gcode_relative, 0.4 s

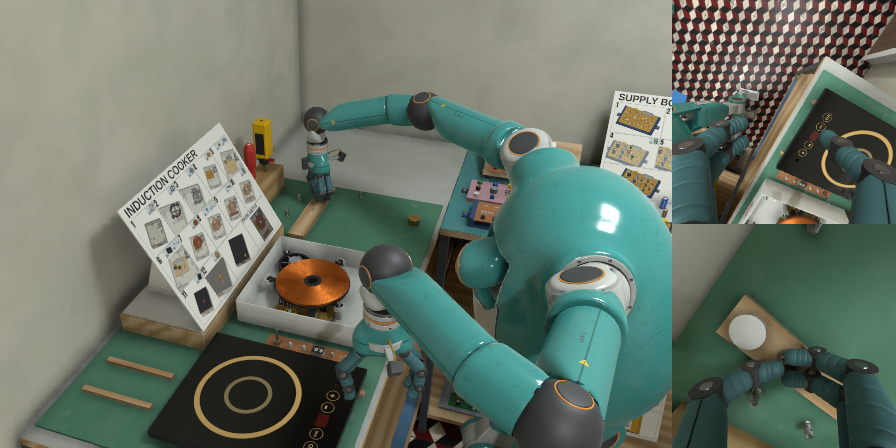R 517 -565 19, -2 4 -100, -51 86 5, 0, tips 0 -9 128, 12 8 130, -12 4 129. L 341 292 198, -1 0 -100, 98 18 -1, 78, tips 0 48 146, 12 -47 147, -12 -47 147. Base. Camera 366 1004 976, 5 -83 -55, -100 -7 1

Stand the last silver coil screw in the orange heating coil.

T1 G91 G1 X-0.2 Y0.1 Z3.3 A0.0 B0.0 C0.0 S0.5
T1 M100 (thumb) 0.0 -0.6 0.9
T1 M100 (index) 0.0 -0.5 0.7
T1 M100 (middle) 0.0 -0.1 1.1
T2 G91 G1 X0.0 Y0.0 Z0.0 A0.0 B0.0 C0.0 S78.2
